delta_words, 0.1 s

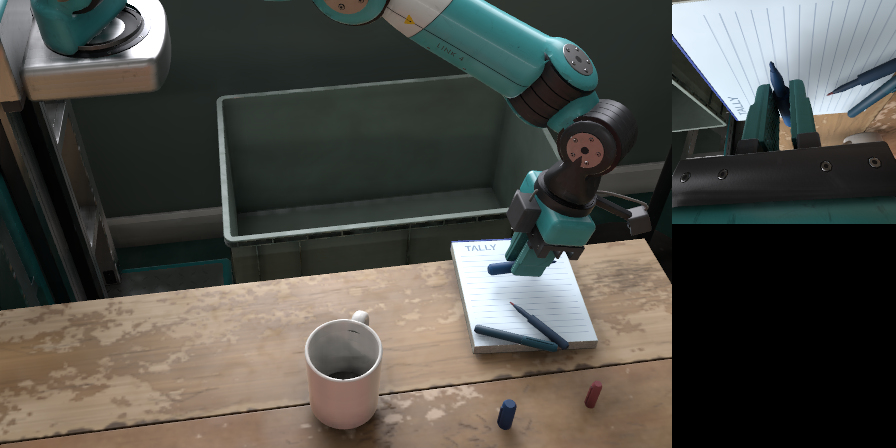R 226 695 644, -25 97 -4, 15 0 -99, 13. Camera 743, -1 70 71, 100 1 0

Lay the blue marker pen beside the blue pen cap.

R left 9 up 13 near 9 tipnear 1 ccw 14 close 13
